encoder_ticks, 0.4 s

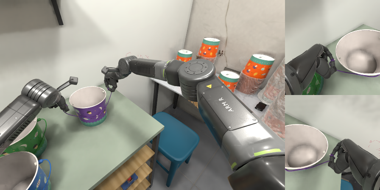R joints 97 20 -111 48 112 -36 11, 716 -116 133, 2 23 -97, 96 27 9, 0, tips 19 36 106, 19 56 107, 6 45 63, -10 43 56, -22 42 51. L joints 69 20 -57 80 29 -80 67, 652 97 132, 14 -17 -98, -95 -30 -8, 0, tips 18 -36 105, 19 -56 107, 6 -45 63, -10 -42 56, -22 -42 51. Torso joints 302. Base. Camera 94 -35 566, 72 -33 -61, -40 -92 2
3156,2272,782,2595,3324,1641,2170,0,19,36,106,19,56,107,6,45,63,-10,43,56,-22,42,51,2828,2275,1401,2953,2380,1136,2810,0,18,-36,105,19,-56,107,6,-45,63,-10,-42,56,-22,-42,51,302,0,0,2048

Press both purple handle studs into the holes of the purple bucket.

3142,2256,786,2567,3320,1646,2165,1,21,51,98,22,40,97,6,45,63,-10,42,56,-21,42,51,2822,2271,1399,2938,2370,1155,2809,1,20,-50,98,22,-40,97,6,-44,63,-10,-43,56,-22,-42,51,302,0,0,2048
